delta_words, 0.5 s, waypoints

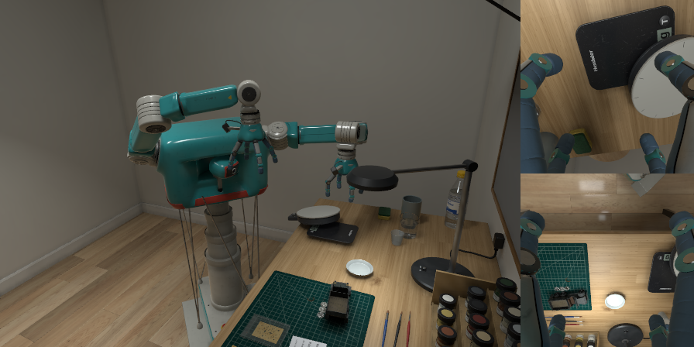R -39 336 992, 0 100 0, 95 0 32, 126, tips 0 -73 123, 72 0 123, 0 72 123, -72 0 123. L 269 488 1080, 0 100 0, -99 0 -12, 103, tips 0 59 123, 57 0 124, 0 -57 124, -57 0 124. Camera 666, -2 35 94, 100 5 0

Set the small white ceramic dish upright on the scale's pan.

R right 0 L left 1 down 105 near 171 tipnear 1 cw 18 close 3t500497500i500500499m500501499r500500499
